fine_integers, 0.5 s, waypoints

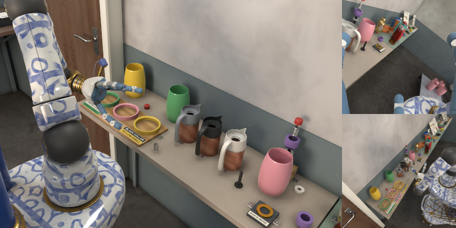R 321 55 285, 21 -97 -7, -98 -22 5, 142, tips 0 -82 147, 71 41 147, -71 41 147. Base. Camera -302 -571 853, 67 48 -57, 61 -79 5
32127,5474,28538,14423,-11031,12910,14210,0,-8181,14669,7069,4079,14675,-7069,4079,14675,0,0,0

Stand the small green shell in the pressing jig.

32146,5457,28534,14434,-11026,12910,14210,0,-8180,14669,7068,4078,14675,-7068,4078,14675,219,4380,0
